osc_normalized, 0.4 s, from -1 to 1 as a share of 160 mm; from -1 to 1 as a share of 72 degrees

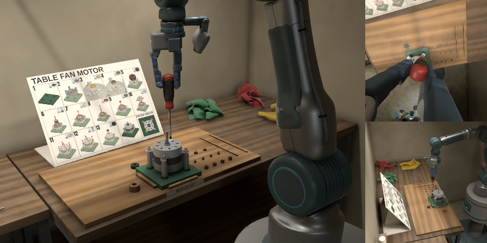R 515 9 273, 0 0 -100, -44 -90 0, 31. Base. Camera -441 611 579, 78 -51 -35, -56 -83 -2

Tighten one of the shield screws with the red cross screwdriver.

[-0.052, 0.071, -0.002, 0.007, 0.001, -0.694, 0.50, 0.000, 0.000, 0.000]
